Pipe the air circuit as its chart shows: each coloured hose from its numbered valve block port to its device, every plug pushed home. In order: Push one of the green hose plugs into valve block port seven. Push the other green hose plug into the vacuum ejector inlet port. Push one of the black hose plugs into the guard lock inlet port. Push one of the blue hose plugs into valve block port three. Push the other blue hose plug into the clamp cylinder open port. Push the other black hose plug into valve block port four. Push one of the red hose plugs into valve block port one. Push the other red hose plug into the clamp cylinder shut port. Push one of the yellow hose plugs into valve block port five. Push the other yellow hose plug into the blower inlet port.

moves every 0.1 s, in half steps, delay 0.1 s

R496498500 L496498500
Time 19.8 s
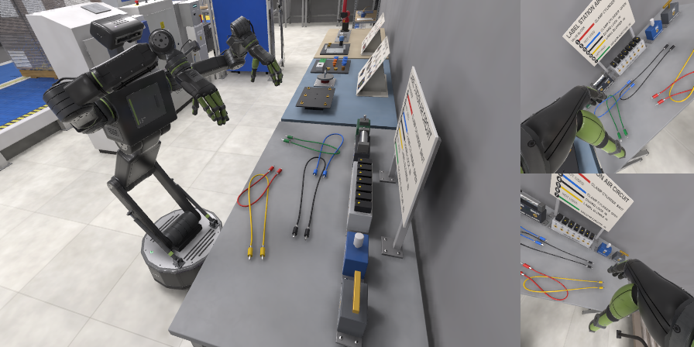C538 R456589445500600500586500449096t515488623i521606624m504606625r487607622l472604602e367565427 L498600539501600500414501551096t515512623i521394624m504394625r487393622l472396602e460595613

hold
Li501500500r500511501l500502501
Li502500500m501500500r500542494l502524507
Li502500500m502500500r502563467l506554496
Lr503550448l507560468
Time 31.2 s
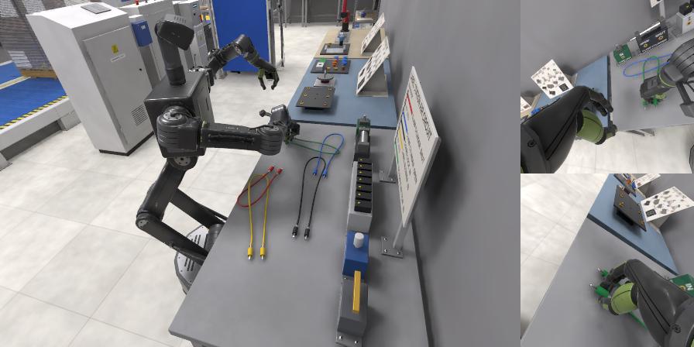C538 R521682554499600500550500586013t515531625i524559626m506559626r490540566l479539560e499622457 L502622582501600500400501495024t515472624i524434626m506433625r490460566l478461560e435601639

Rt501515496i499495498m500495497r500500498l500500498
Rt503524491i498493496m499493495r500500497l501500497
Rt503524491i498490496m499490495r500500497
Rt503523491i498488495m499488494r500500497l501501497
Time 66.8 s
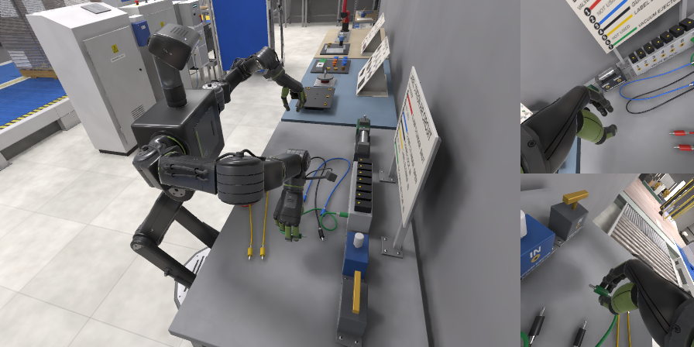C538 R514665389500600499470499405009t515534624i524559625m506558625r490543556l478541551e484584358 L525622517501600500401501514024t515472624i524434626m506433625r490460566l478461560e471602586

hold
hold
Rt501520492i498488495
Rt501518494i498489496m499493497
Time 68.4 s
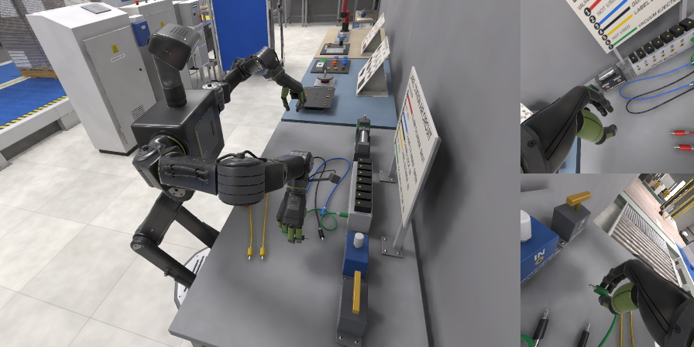C538 R519667387499600499470499405010t515534624i524559625m506558625r490543556l478541551e486586359 L525622517501600500401501514024t515472624i524434626m506433625r490460566l478461560e471602586

R575524472t502523492m500491496
R567518477t503524490i497488496m500490495
R547510483
R526504488
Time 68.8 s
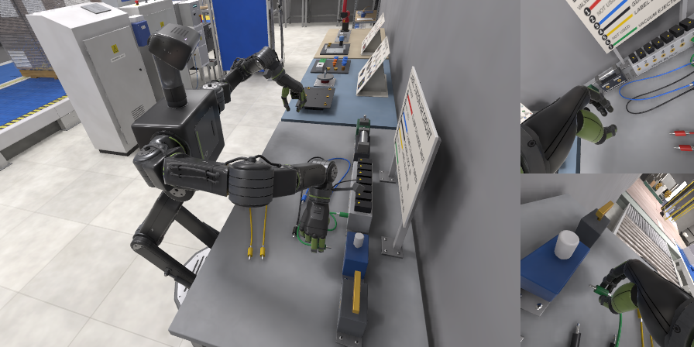C538 R533671382499600500470499405009t515534625i523559625m506558625r490543556l478541551e489591363 L525622517501600500401501514024t515472624i524434626m506433625r490460566l478461560e471602586

R510498495
R501498498t502520493i498488496m499491496
R498498499t501517495i499490497m499493497
R498498499501500498500
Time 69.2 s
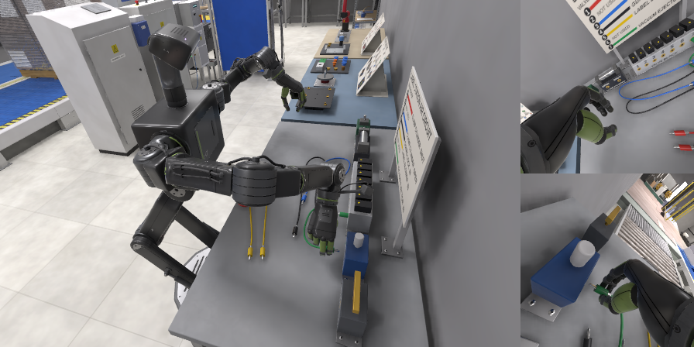C538 R537672381499600500471499404009t515535624i524560626m506558625r490543556l478541551e490592364 L525622517501600500401501514024t515472624i524434626m506433625r490460566l478461560e470602586

Rt501517494
Rt502518494m500492497
hold
hold
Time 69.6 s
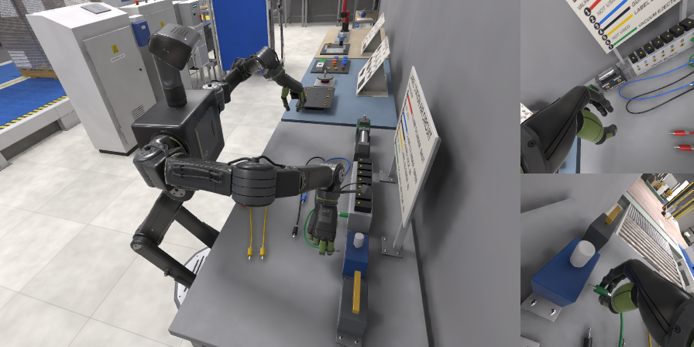C538 R537672381500600500471500404009t515535625i525560626m506558625r490543556l478541551e490592364 L525622517501600500401501514024t515472624i524434626m506433625r490460566l478461560e470602586

hold
hold
R508500495501510503500
R517500492503518507500
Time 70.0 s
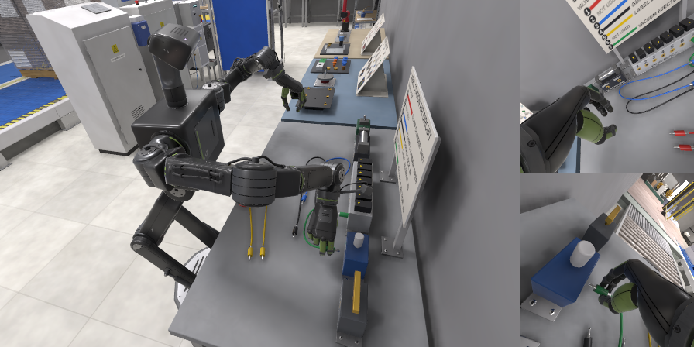C538 R537672381500600500470500405009t516535625i525560626m506558625r490543556l478541551e491592365 L525622517501600500401501514024t515472624i524434626m506433625r490460566l478461560e470602586

R516498494t501519493i497489496
R510498495t502522492i497488496m499490496
R508498495t501519493i497489496m499491496
R506498494m500492496
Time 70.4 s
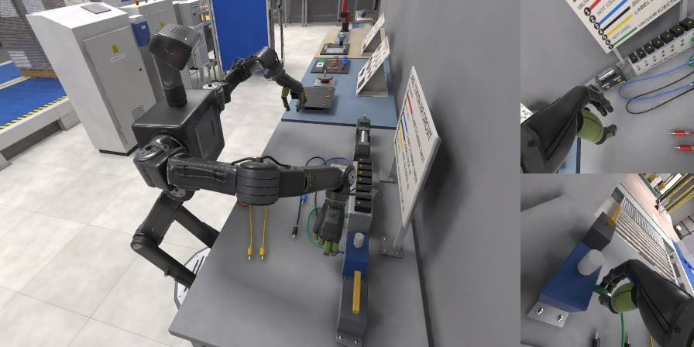C538 R541672380497600501463500407009t515535625i524560626m506558626r490543556l478541551e492594367 L525622517501600500401501514024t515472624i524434626m506433625r490460566l478461560e470602586

R506498494
R508500495t502518494
R508498495t503520493
R508498495t503522492i498488496m499490495
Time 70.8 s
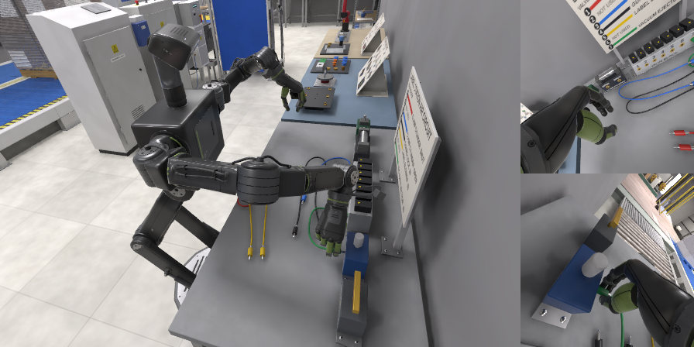C538 R542672380496600501463500407009t514535625i524559626m506559626r490543556l478541551e493595368 L525622517501600500401501514024t515472624i524434626m506433625r490460566l478461560e471602586

Rt504524491i498487496m499489495
Rt504525490i498486495m499488494
hold
hold
